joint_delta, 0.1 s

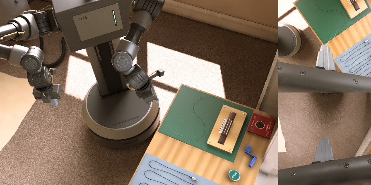R joints 137 42 -128 128 -66 24 -170, 420 -300 1035, 0 0 -100, 34 94 0, 0. L joints 128 -9 -137 79 -69 43 70, 571 122 1052, 1 32 -95, 100 -4 0, 0. Torso joints 696. Camera 1334 -68 2315, -54 9 -84, 31 95 -10

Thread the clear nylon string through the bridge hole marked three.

R501499500499500501500501 L507486525553503448469500 T499
